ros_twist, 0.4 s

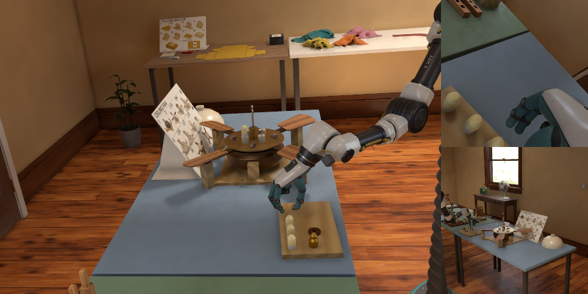R 623 -305 847, 0 0 -100, 86 -50 0, 32, tips 15 23 124, 24 70 125, 6 70 125, -10 40 66, -21 39 59. Base. Camera 1442 530 1524, -54 -75 -38, -79 61 -9

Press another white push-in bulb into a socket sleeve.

twist: {linear: {x: 0.004, y: 0.001, z: -0.072}, angular: {x: 0.03, y: -0.02, z: 0.00}}
gripper: {position: 0.032}
thumb: {thumb_x: 0.000, thumb_y: 0.000, thumb_z: 0.000}
index: {index_x: 0.000, index_y: 0.000, index_z: 0.000}
middle: {middle_x: 0.000, middle_y: 0.000, middle_z: 0.000}
ring: {ring_x: 0.000, ring_y: 0.000, ring_z: 0.000}
little: {little_x: 0.000, little_y: 0.000, little_z: 0.000}
cmd_vel: {linear: {x: 0.000, y: 0.000}, angular: {z: 0.000}}
